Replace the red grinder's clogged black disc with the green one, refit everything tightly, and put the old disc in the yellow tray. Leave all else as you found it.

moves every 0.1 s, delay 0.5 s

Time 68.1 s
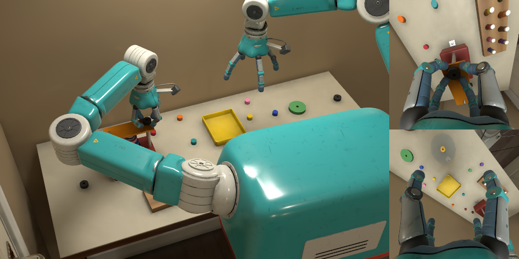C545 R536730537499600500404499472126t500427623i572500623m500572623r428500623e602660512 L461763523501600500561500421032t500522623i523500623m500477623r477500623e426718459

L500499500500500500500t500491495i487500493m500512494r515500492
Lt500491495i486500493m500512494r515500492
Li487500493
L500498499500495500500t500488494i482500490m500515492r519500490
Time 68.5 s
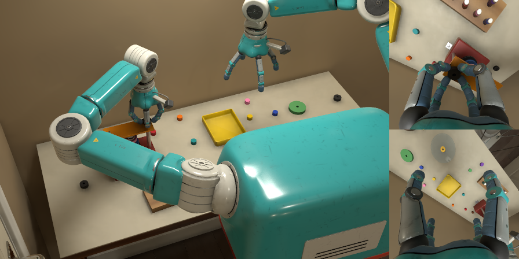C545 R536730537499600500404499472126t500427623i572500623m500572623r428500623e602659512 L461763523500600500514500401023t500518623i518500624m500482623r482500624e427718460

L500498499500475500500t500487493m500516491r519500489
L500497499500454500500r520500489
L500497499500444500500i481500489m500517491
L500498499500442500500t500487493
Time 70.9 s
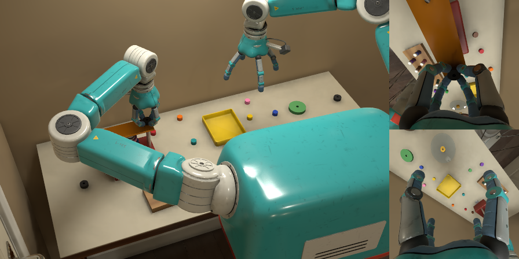C545 R536730537499600500404499472126t500427623i572500623m500572623r428500623e602660512 L461763523500600500408500539019t500516622i516500622m500484622r484500622e427715459

L500498499500490500500t500502500i502500500m500498500r498500500
L500498499500533500500t500503500i503500500m500497500r497500500e500497499
L500498499500554500500t500503499m500497499r497500499
L501499499500559500500i502500500m500498500
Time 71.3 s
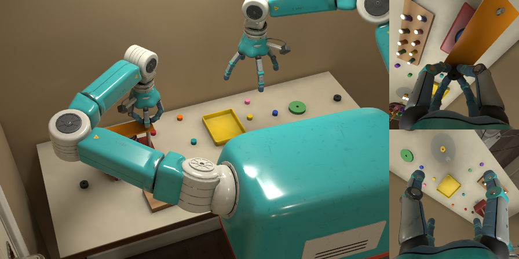C545 R536730537499600500404499472126t500427623i572500623m500572623r428500623e602660512 L461763523500600500407500464019t500516622i516500622m500484622r484500623e427714459

L501499499501559500500t500502500i502500500r497500500
L500499499501558500500i503500500m500498501
L500499499500558500500t500502501m500498501
L500499499500559500500
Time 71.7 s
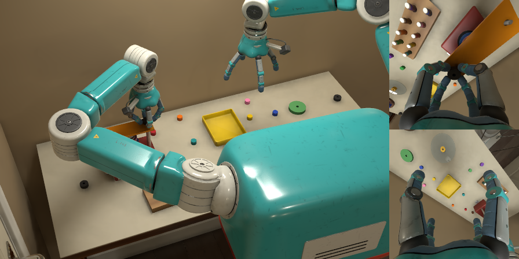C545 R536730537499600500404499472126t500427623i572500623m500572623r428500623e602660512 L461763523500600500401500489026t500520623i519500623m500480622r480500623e427713459

L500498500501559500500
L500498500501559500500r499500500
L500499499500559500500
L500499499500558500500m500499500e500500500
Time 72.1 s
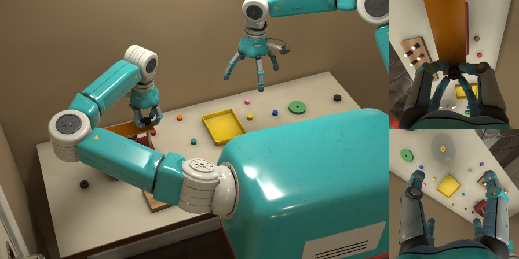C545 R536730537499600500404499472126t500427623i572500623m500572623r428500623e602660512 L461763523500600500428500569030t500522623i522500623m500478622r478500623e427715459

L501498499501558500500
L501498499501558500500
L500499499500559500500
L500499499500559500500
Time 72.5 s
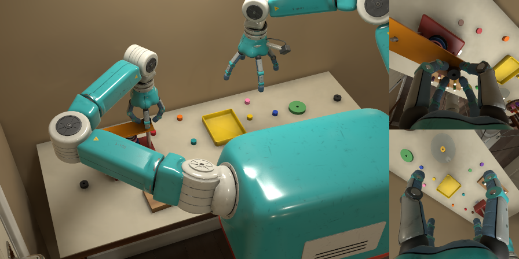C545 R536730537499600500404499472126t500427623i572500623m500572623r428500623e602660512 L461763523500600500507500600031t500523623i523500623m500478623r477500623e427716460

L500499499501559500500
L500499499501558500500
L500498499500559500500e499498500
L500498500500559500500
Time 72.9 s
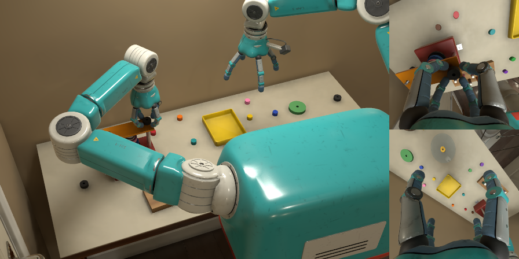C545 R536730537499600500404499472126t500427623i572500623m500572623r428500623e602660512 L461763523500600500581500559032t500523623i523500623m500477623r477500623e427717460

L500498500501559500500
L501499499500558500500t500496500i497500500m500503500r504500500
L500499499500558500500i496500500m500504500
L500499499500554500500t500495500r504500500
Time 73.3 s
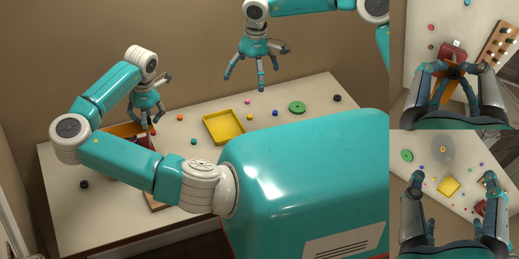C545 R536730537499600500404499472126t500427623i572500623m500572623r428500623e602660512 L461763523500600500597500476032t500523623i523500623m500477623r477500623e427717460

L500499499500535500500t500496500i496500500m500504500r505500500
L501498499t500499500i498500500m500502500r502500500
L501498499500502500500t500495498i492500497m500508497r508500497
Lt500489494i484500492m500516492r516500492
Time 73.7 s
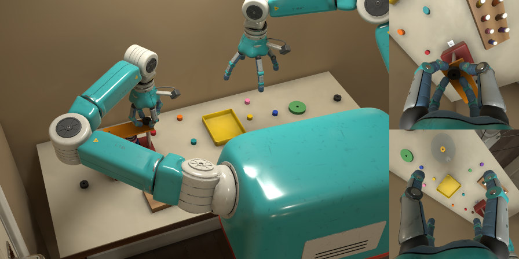C545 R536730537499600500404499472126t500427623i572500623m500572623r428500623e602660512 L461763523500600500544500410028t500520623i521500623m500479623r479500623e427718460

L500499499500496500500t500485491i480500488m500521488r521500487
L500498499500476500500t500486492i481500489m500519489r520500488
L500498499500454500500t500491496i488500494m500512494r513500493
L500498500500443500500t500492496
